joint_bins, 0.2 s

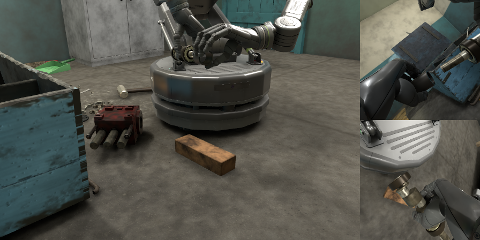R joints 70 61 -104 130 23 -48 -20, 320 -193 340, 31 -28 -91, -21 91 -35, 24, tips 15 26 123, 20 65 125, 4 64 126, -13 64 121, -28 61 109. L joints 58 -1 -53 49 126 -50 -121, 518 -193 367, 7 -75 -65, 9 66 -75, 31, tips 15 -27 124, 21 -73 125, 4 -73 125, -12 -68 122, -28 -70 109. Torso joints 8. Camera 1247 -430 514, -90 21 -38, 24 97 -2

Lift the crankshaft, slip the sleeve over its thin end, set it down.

128 128 128 128 128 128 128 24 128 128 128 128 128 128 128 128 128 128 128 128 128 128 128 128 128 128 128 128 128 128 41 128 128 128 128 128 128 128 128 128 128 128 128 128 128 128 128
